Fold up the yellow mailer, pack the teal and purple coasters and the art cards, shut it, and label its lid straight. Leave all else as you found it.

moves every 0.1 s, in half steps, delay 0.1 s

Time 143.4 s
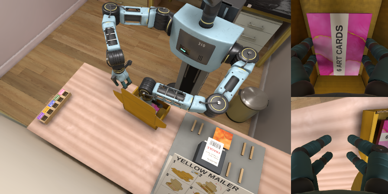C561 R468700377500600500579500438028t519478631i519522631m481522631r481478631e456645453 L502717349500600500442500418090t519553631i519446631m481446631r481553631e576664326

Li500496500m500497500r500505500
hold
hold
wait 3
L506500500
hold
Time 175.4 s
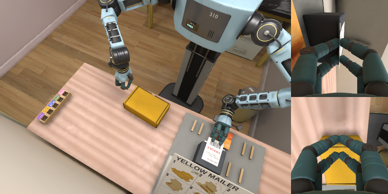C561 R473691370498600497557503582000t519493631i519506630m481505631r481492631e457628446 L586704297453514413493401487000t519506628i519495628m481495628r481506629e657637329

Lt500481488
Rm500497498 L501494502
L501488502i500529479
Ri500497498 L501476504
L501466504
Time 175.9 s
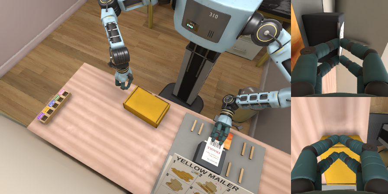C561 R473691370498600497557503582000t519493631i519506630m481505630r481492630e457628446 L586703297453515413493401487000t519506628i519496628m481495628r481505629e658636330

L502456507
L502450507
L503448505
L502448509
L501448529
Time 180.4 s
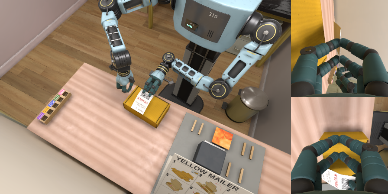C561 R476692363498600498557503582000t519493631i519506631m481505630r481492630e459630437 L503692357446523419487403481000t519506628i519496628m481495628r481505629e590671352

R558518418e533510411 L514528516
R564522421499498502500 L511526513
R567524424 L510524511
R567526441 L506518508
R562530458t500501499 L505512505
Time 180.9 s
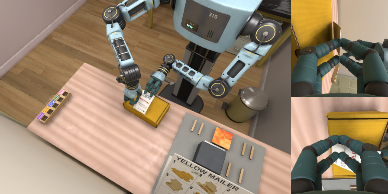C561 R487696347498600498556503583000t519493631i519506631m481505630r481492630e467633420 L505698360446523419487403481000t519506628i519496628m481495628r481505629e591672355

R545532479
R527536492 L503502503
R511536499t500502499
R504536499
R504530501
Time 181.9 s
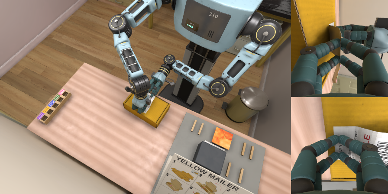C561 R494705343498600497556504583000t519494630i519505630m481504630r481493630e471637416 L506699360446523419487403481000t519506629i519496628m481495628r481506629e591672355

Rt500500502r500500502 Lt500503500i500497500m500497500r500503500
Rt500501501r500501501 Lt500505500i500496500m500495500r500504500
Ri500499501m500500501r500503501
Rt500506497i500489495m500489495r500511495 Lt500501500
Rt500516491i500475485m500475485r500524485 Lm500498500
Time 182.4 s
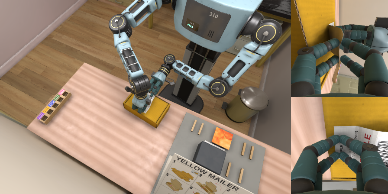C561 R494705343498600497556504583000t519494631i519506631m481506631r481493631e471637416 L506699360446523419487403481004t519512629i519491628m481491629r481510629e591672355

Rt500525483i500464472m500464472r500536472 Li500499500m500498500
Rt500524484r500535473 L505500505
Rr500534474 L508500510
L511500515
L512500518
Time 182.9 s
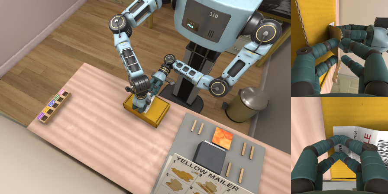C561 R494705343498600497556504583000t519496630i519505630m481504630r481495630e471637416 L506699361446523419487403481004t519511629i519490629m481489629r481511629e592673355

L513498520
L515498522m500503499
L516498525m500506498e499500504
L518496527m500509497e503502505
L529490532502502501500m500512495e517508506
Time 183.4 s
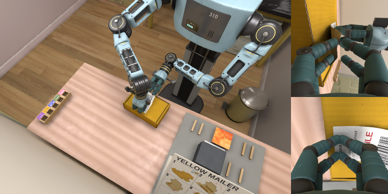C561 R494705343498600497556503583000t519496630i519505630m481504630r481495630e471637416 L508699364446523419487403481005t519511629i519490629m481481632r481511629e592673357

L542486529504502499500m500512494e537518510
Ri500466474m500466474 L556478515507502496500m500511494e561522505
R503508505 L565474496510500494500t500502501i500497501m500500499r500502501e581524500
R506490510 L567470480510500492500t500504501i500495502m500493503r500504501e588520496
R512472518t500523485i500467475m500467474 L566470476510500494500t500509501i500490502m500487504r500509501e586514495
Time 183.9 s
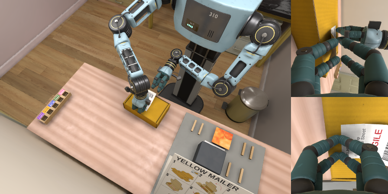C561 R494705343498600497556504583000t519495630i519504629m481504630r481495630e471637416 L517696367446528420485404477007t519512630i519489629m481492627r481512630e603677357

R521468532t500514491i500477484m500477484r500524484 L553474479507500496500t500520501i500480501m500477503r500520501e571508498
R528474544t500495499i500499497m500500497r500501497 L541480486505498497500i500482501r500518501e551504501
R534488552t500482501i500517501m500518501r500484501 L525488492m500486501e530504504
R534500552t500482502i500519502m500519502r500482502 Li500494500r500506500
R528514542m500516502
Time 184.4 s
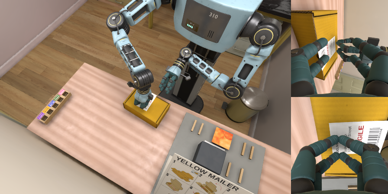C561 R498701350497600497556504583011t519485630i519512629m481512630r481488630e468636421 L526691364447533422482406472046t519532631i519469631m481469631r481531631e613678357

R523526533r500492501
R515530520 Lr500501500
R509526513
R506516508
R503506505t500495500i500506500m500506500r500494500
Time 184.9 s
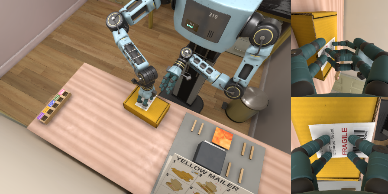C561 R502705355498600497556504583031t519476631i519523631m481523631r481476631e467638423 L526691363447533422482406472049t519532631i519467631m481467631r481533631e613678357

R498490506t500486500i500518500m500518500r500483499
R492470508t500484500i500521500m500521500r500482499
R475448518t500490499i500520499m500520499r500487499
R455430532t500497500i500506500m500505500r500497500
R432430548i500498500m500498500r500501500
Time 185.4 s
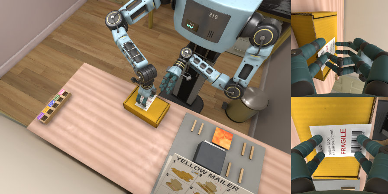C561 R500700356498600497556504583065t519461631i519542630m481543631r481460630e465635426 L526691363447533422482406472049t519532631i519467631m481467631r481533631e613678357

R417436559m500495501r500502501
R412444562
R412450560i500498500m500498500r500501500
R430460548r500501500 L502500501
R450470535
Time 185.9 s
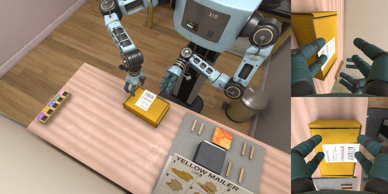C561 R483689367498600497556504583062t519461631i519539631m481538631r481461631e458628442 L526691363447533422482406472049t519532631i519467631m481467631r481533631e613678357

R472484522e493484525
Re497490512
hold
hold
hold
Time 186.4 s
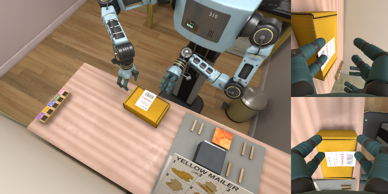C561 R478686371498600497556504583061t519461631i519539631m481538631r481462631e457627446 L526691363447533422482406472049t519532631i519467631m481467631r481533631e613678357

hold
hold
R504498499
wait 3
R510502494t500506500i500494500m500494500r500506500 L501500496502500499500
R520508487t500512500i500488500m500488500r500512500 L499500487505500497500
R534518472500498500500t500512500i500488500m500488500r500512500 L494502474510500492500
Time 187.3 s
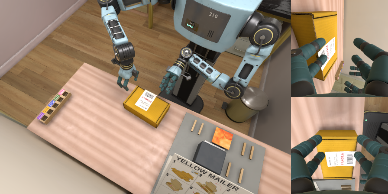C561 R479686370498600497556504583055t519465631i519536631m481535631r481464631e457627444 L526692363448534422482406472049t519532631i519467631m481467631r481533631e613678357

R548528459t500503499i500495499m500495499r500505499 L490504460515500489500
R559534447500496500500t500512497i500482496m500482495r500518495 L486504449520500487500
R564538442t500503499i500496499m500496499r500505499 L484504442522502485500
R566542443500496500500t500512497i500484496m500484496r500516496 L482504442524502486500
R564544444t500498501i500504502m500505502r500495502 L483506444524502486500
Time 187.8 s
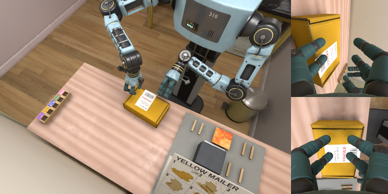C561 R488692361498600498554503584026t519478630i519520629m481520629r481481629e461632432 L523693354451547427474412461049t519532631i519467631m481467631r481533631e614676353

R558546451 L485512447522500485500
R550546459498498499500 L485518453520500487500
R534546472 L491524465515500489500
R523544483e516514477 L495530478510500494500
R512536493 L499528489
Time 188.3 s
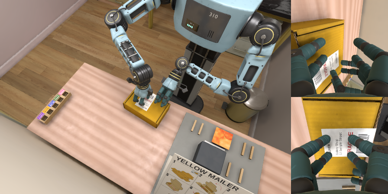C561 R498702352498600498553503585031t519476630i519523631m481524631r481476631e467637422 L520697345456561434466421450049t519532631i519467631m481467631r481533631e613675350

R507526498 L501522496
L500514500
hold
hold
R501506498t499499501
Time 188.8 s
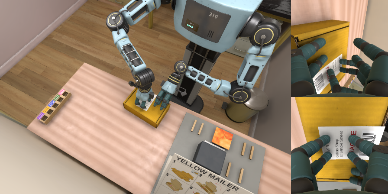C561 R499705352498600497553503585031t519476631i519524631m481524631r481476631e468637421 L520700344456562435466421449048t519532631i519468631m481468631r481533631e614675350

R498506493 Lm500498500
R497506489500502500500m500500501 Li500498501
R495508486500504500500r500499501 Lm500497500
R494508482 Li500497501
R492508482500504500500
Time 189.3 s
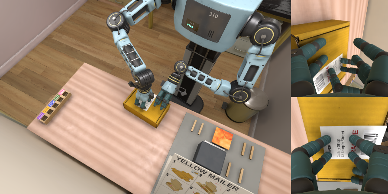C561 R498705350498600497554503584031t518477631i519524631m481526631r481477631e469637420 L520700344456562435466421449048t519532631i519469631m481468631r481533631e614675350

R492508482t500497501m500497500
R493508486499504502500m500495500 Li500496500m500497500
R494508490r500497501
Rm500493499r500499500 Lm500496501
Rm500491499 Li500495500
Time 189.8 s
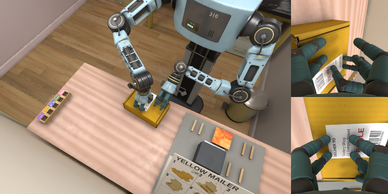C561 R497705348499600498555502583032t518476631i519524631m481529632r481477631e469637418 L520700344456562435466421449048t519532631i519468631m481468631r481533631e614675350

Rr500498500
Rt501497500m500491499
Li500495500
Rm500492499 Lm500496500
L502500501
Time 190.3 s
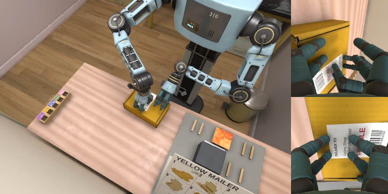C561 R497705348498600498556503583033t519475631i519524631m481522631r481476631e470637418 L520700344456562435466421449049t519532631i519468631m481468631r481533631e614675350

R498498499 L504492501m500495500
R498486499t500498501m500498500 L505482503
R498476499m500500501 L507472506
R499468502499506498500t499504500i500495500m500495500r500504500 L505468512501500498500t500494500i500505500m500505500r500494500
R491472510493530488500t499506499m500496500r500505500 L497476526507500496500t500489500i500511500m500511500r500488500
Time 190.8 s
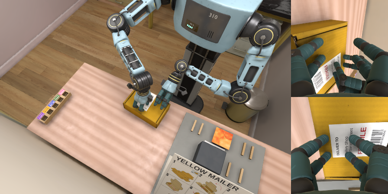C561 R496703347498600497556503583033t519474632i519523631m481518631r481476631e469636419 L520697344456562435465422448051t519531631i519464631m481464631r481532631e613675350

R481482518490558477500t500507499i500495500m500495500r500505500 L486486538515500491500i500512500m500512500
R471490524488580468500t500506500i500495500m500496500r500505500 L478496546520500487500t500496500i500511500m500511500r500495500
R466496526489592462500i500495500m500496500r500505500 L472502551523500483500t500498500i500505500m500505500r500497500
R464496526493596457500t500505500i500495500m500496500r500505500 L472504553523500483500i500501499
R466498526496596453500t500505500i500495500m500496500r500505500 L474504553525500484500t500495499i500505498m500506498r500492498
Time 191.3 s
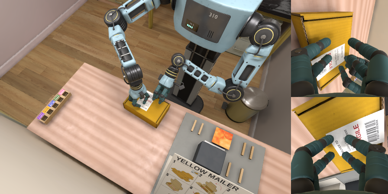C561 R492700351515598487589493546016t518484631i519516631m481511631r481484631e464639431 L516696353462573443459432439029t519522631i519477631m481477631r481522631e605676355

R469498525500594451500t500505500i500495500m500496500r500505500 L476506552524500486500t500501500i500501500m500501500r500499500
R469498525505592450500t500505500i500495500m500496500r500505500e488508571 L477508548522500485500t500497499i500506499m500506498r500494498
R467498524510588447500t500505500i500495500m500496500r500505500e491504566 L478516544520500487500t500501501i500500501m500499501r500503501
R467500524512586445500t500505500i500495500m500496500r500505500 L480520538520500487500
R471504524514578446500t500505500i500495500r500505500 L483526535518500488500m500498501
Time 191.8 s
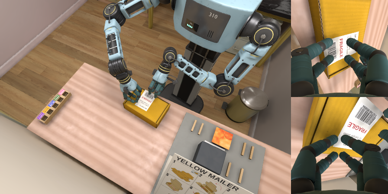C561 R485700355536589473590459485001t518492631i519509631m481506631r481491631e461641446 L512699363470584455453446430024t519520631i519480631m481480631r481519631e596676361

R476508521515568450500t500504500i500495500r500505500 L484528529517500492500
R486516515511546466500t500510495i500486493m500486493r500515493 L489534520512500495500
R494526509507526481500t500513493i500481489m500479489r500520489 L496538509
R499526504t500506497i500491495m500489495r500510495 L499534502
R504522501t500503499i500495498m500494498r500505498 L502526499
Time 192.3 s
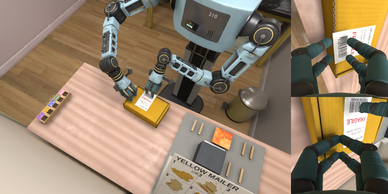C561 R482703358546582466569443456000t518495630i519506631m481504631r481494631e462643451 L509706366474589462451454426025t519521631i519479631m481479631r481521631e594676364

Rt500502499i500496498m500495498r500504498 L502516501
Rm500495498 L502508501
R502502501i500496498
Rt500502499m500495497
Rr500504498
Rm500495497r500503498
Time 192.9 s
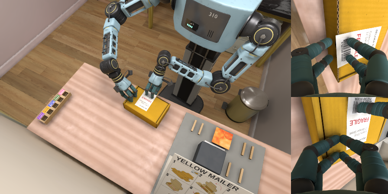C561 R482705358546582466569443456000t518494631i519507631m481506631r481494630e463644451 L509708366474589462451454426025t519521631i519479631m481479631r481521631e594676364

Rm500495498
Rt500507497i500490495m500489495r500509495 L501498496
Rt500516491i500476485m500475484r500524486 L500496494
Rt500524484i500465473m500464472r500535474 L499496489
Rt500524484i500465473m500464472r500535473 L501496490
Ri500465473 L502494492
Rr500535473 L501490496
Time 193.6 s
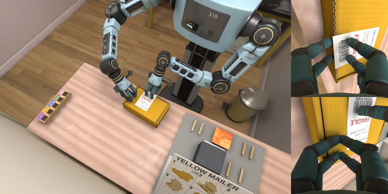C561 R482705358546582466569443456000t518496629i519506630m481504630r481495630e463644451 L509707365474589462451454426025t519521631i519479631m481479631r481521631e594676364

Ri500464473m500464472 L501486498
L501484498
Rt500521487i500468477m500468476r500532477 L501482498
Rt500515491i500476484m500475483r500524484 L501482496
Rt500508495i500485491m500484490r500515491 L499484496m500502499
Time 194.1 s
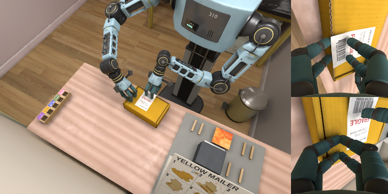C561 R482705358546582466569443456000t518496629i519506630m481504630r481494630e463644451 L508705364474589462451454426027t519521631i519478631m481477632r481521631e593676363

Rt500502499i500494497m500494496r500505497 L500486494
Rt500499500i500499499m500499499r500501499 L499490496m500503499
Rt500499500i500499499r500501499 Lm500501500
Ri500499499
Rt500505498i500492496m500490495r500508496
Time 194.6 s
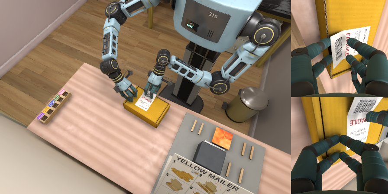C561 R482705358546582466569443456000t518493630i519507630m481506630r481493630e463644451 L508703364474589462451454426026t519521631i519479631m481479631r481521631e592675363

Rt500515492i500477486m500476485r500523486
Rt500524485i500466475m500465473r500534475
Rt500500502i500501502m500501502r500499502 Lt500495500i500505500m500505500r500494500
Rt500499502i500501502r500499502 L504498501
Rt500500501i500500501m500501501r500500501 L504496501t500494500i500505500m500505500r500494500
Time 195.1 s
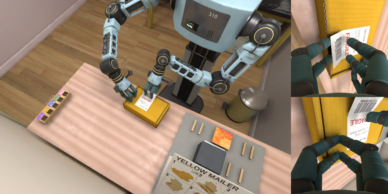C561 R482705358546582466569443456000t518494630i519507630m481506631r481494630e463644451 L508703364474589462451454426021t519518631i519481631m481481631r481519631e592675363

Rt500505497i500491496m500490495r500507497 L502494501t500494500i500505500m500505500r500494500
Rt500515492i500476486m500475485r500522487 L502494499t500494500i500505500m500505500r500494500
Rt500523485i500466474m500464473r500533475 L502494499t500494500i500505500m500505500r500494500
Rt500524484i500464472m500464471r500535473 L502494501t500494500i500505500m500505500r500494500
Ri500465473r500534474 L504494501t500494500i500505500m500505500r500494500
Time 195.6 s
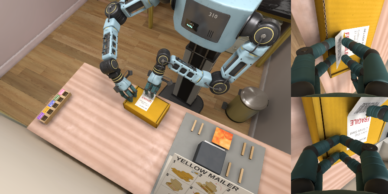C561 R482705358546582466569443456000t518496630i519505630m481504631r481495630e463644451 L508702363474589462451454426005t519509631i519488631m481488631r481510631e592675363

Rt500523485 L502492501i500505500m500505500r500495500
Li500505500m500505500
Lt500495497i500507497m500506497r500492496
Rt500517489i500472480m500471479r500527481 L504498501t500485491i500521488m500520488r500478486
Rt500511494i500480488m500480487r500519489 Lt500476485i500533477m500532477r500466475
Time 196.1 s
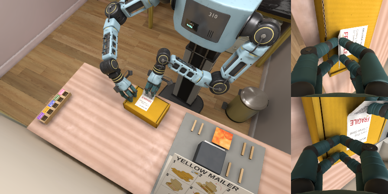C561 R482705358546582466569443456000t518496629i519505630m481504631r481495630e463644451 L508701363474589462451454426000t519505631i519492631m481493631r481506631e592675362

Rt500505497i500490494m500489493r500509494 L502496499t500475483i500536472m500535473r500464471
Rt500499500i500499499m500498498r500500499 L501490496i500535473m500534474
Rt500499500i500500499m500498498r500500499 L500486494t499477485r500465472
Rm500498499 L498484493
Rt500505498i500492496m500491496r500507497 L496484493t500477485
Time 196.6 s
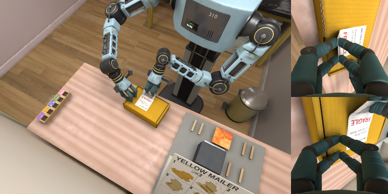C561 R482705358546582466569443456000t518493630i519507630m481506630r481493629e463644451 L507700363474589462451454426000t519503630i519493631m481494630r481504630e591674362

Rt500515492i500477486m500477486r500522487 L496486491
Rt500523485i500466474m500466473r500533475 L498490493
Rt500523485m500466473r500533475
Rt500522486i500467475
Rr500533476
